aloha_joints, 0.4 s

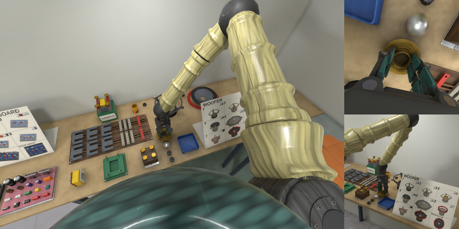R joints 107 21 29 114 -97 -34 86, 597 -133 34, 0 0 -100, -2 100 0, 43. Torso joints 783. Base. Head -19 52. Camera 122 -25 844, 58 -20 -79, -33 -94 0
[1.873, 0.372, 0.501, 1.994, -1.700, -0.592, 1.508, 0.38, 0.783, 0.000, 0.000, 0.000, -0.334, 0.908]

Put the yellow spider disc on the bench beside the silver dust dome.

[1.852, 0.364, 0.496, 1.979, -1.727, -0.585, 1.528, 0.35, 0.784, 0.000, 0.000, 0.000, -0.334, 0.908]
